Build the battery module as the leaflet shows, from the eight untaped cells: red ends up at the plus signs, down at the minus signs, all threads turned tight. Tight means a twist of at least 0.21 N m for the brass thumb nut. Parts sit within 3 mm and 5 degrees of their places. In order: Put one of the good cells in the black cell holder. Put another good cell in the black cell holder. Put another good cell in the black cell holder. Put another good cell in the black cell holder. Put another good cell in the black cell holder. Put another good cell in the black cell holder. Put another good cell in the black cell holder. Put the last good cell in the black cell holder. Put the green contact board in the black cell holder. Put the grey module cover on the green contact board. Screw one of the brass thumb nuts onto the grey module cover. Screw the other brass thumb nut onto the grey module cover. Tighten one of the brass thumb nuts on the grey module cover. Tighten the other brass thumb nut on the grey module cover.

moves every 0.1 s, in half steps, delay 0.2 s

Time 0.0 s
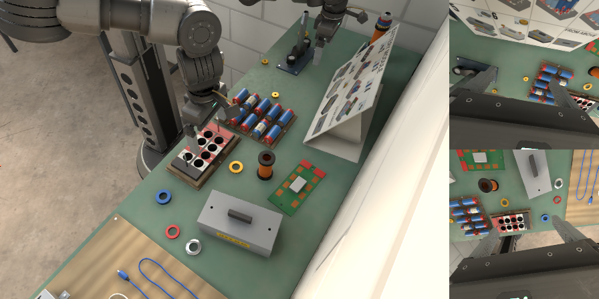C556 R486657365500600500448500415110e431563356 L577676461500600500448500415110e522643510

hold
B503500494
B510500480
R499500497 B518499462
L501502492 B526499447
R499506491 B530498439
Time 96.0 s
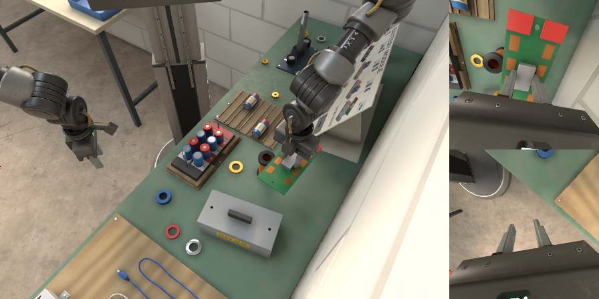C556 R402696375500600500524500403037e351593372 L540696370500600500576500435031e580591399

L386498515500496500500
L392504515502496501500
L399514514502496501500
L414522513500496500500e423526467
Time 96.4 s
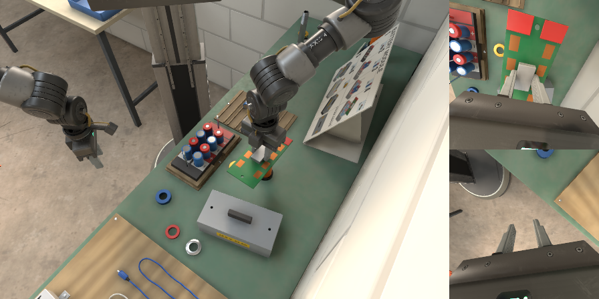C556 R402696375500600500524500403037e351593372 L517693373500600499578500437031e567592389

L436522510e440522478
L461516507e462514488
L482508504
L493504502
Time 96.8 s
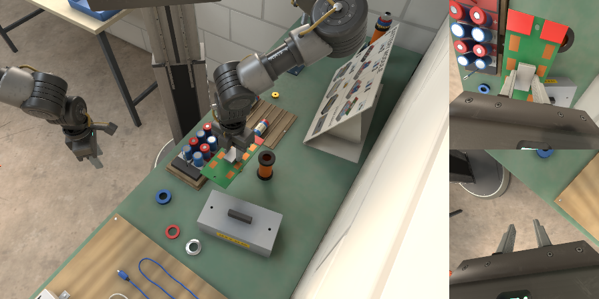C556 R401697375500600500524500403037e351593372 L499696375500600500580500439031e552597382

L497500501
hold
L500498500500498500500
hold
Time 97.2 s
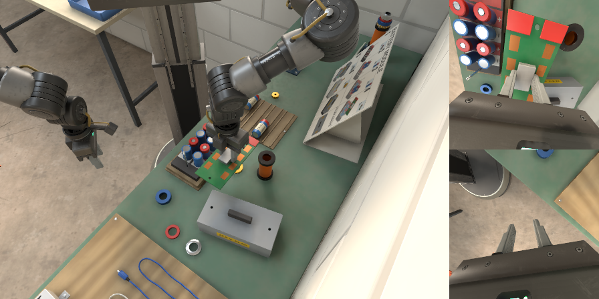C556 R402696375500600500524500403037e351593372 L497698376500600500580500439031e549598381

L500500500
L491500514
L475498533
L456498556
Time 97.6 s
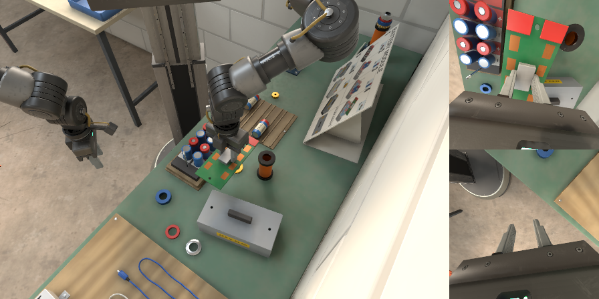C556 R402696375500600500524500403037e351593372 L496698376500600500580500440031e549599381

L440498574500498500500
L432498586
L434498586
L442500576503498499500e419514487
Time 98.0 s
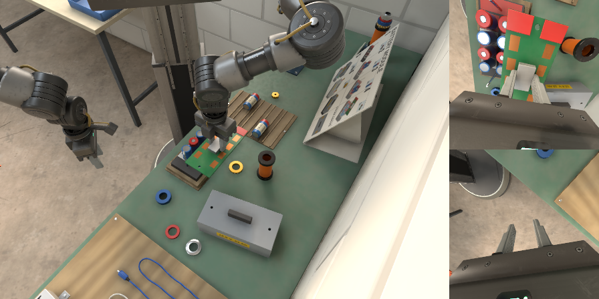C556 R402696375500600500524500403037e351593372 L487698388500600500581500441031e543602380

L454506560e426502487
L472510536e448496491
L487518517500500500500e477506500
L499520504
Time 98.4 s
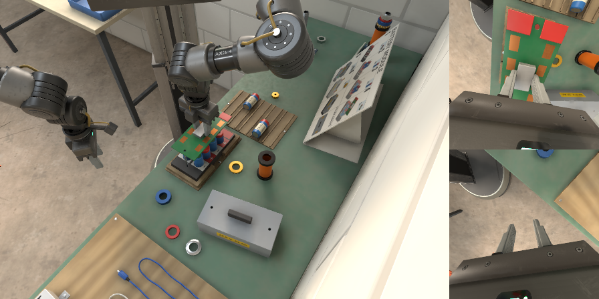C556 R401696375500600500524500403037e351593372 L476699402500600500581500442031e525605377

L502520501
L503512499
L500504500
hold
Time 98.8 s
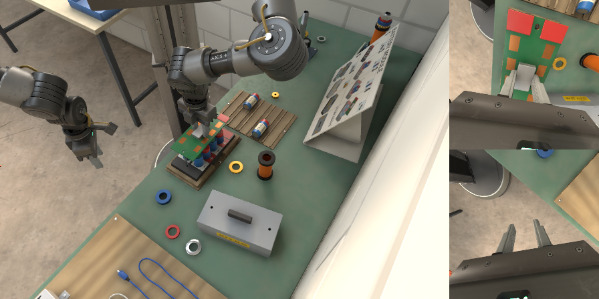C556 R402696375500600500524500403037e351593372 L475703403500600500581500442031e525607378

hold
hold
L500520500
L500540500
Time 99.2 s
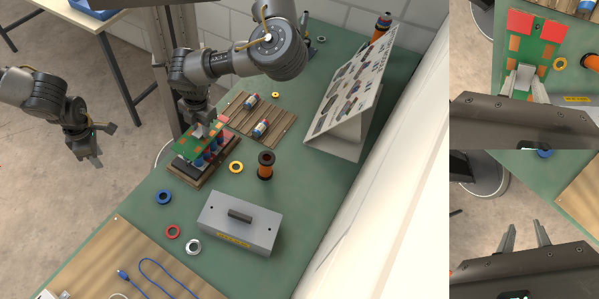C556 R401696375500600500524500403037e351593372 L475703403500600500581500442031e525608378

L500544500
L498534499
L500520500
hold
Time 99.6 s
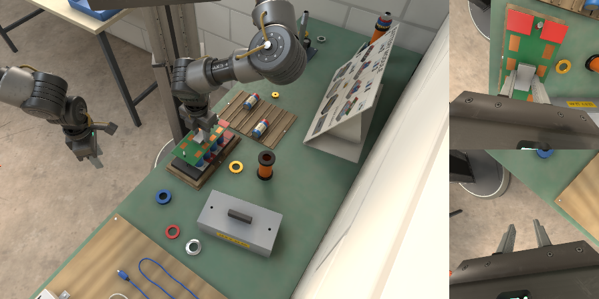C556 R402696375500600500524500403037e351593372 L475710403500600500581500442031e525612380

hold
L500500500500500500519
hold
hold
hold
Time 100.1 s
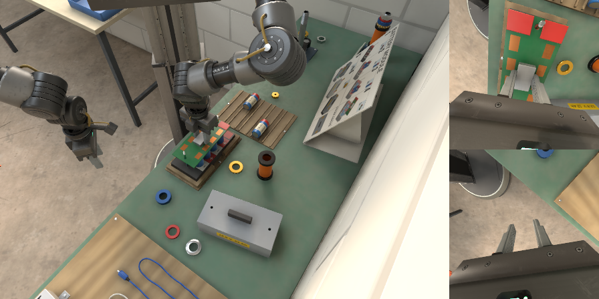C556 R402696375500600500524500403037e351593372 L475712403500600500581500442031e525614381

L500498500
L500482500
L500464500
L500450500
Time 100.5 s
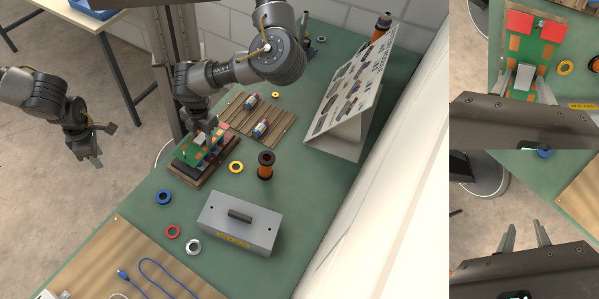C556 R402696375500600500524500403037e351593372 L475711403500600500581500442050e525613381

L500444500
L500448500
L500460500500508500500
L500480500500546500500
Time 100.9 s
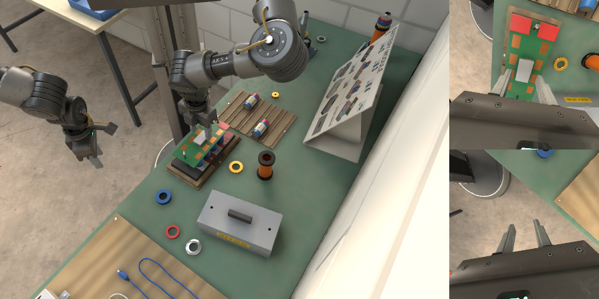C556 R402696375500600500524500403037e351593372 L475703403500600500581500442050e525608378

L501494498500582500490e492480493
L510506478500574500500
L519514456500546500500
L530520432500532500500
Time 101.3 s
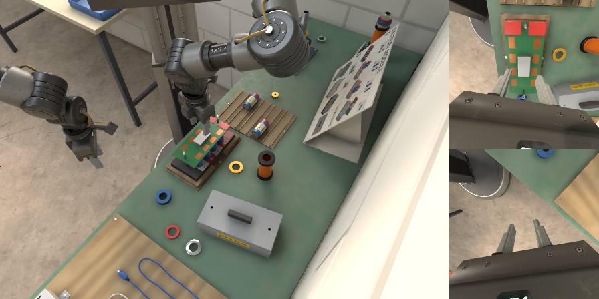C556 R402696375500600500524500403037e351593372 L475697402500600500561500420045e524603377

L538520416500534500500
L541514407500536500500
L540506404499536502500
L540502404499536502500
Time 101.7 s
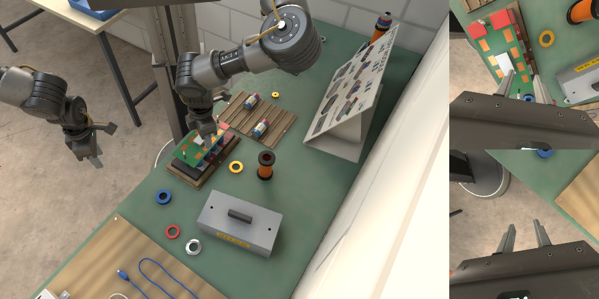C556 R402696375500600500524500403037e351593372 L481701390500600500535500406040e532600377

L541500407500538500500e514470497
L539498406500538500500e504472495
L540498404497538501500e500474494
L540504404497538501500e499494497
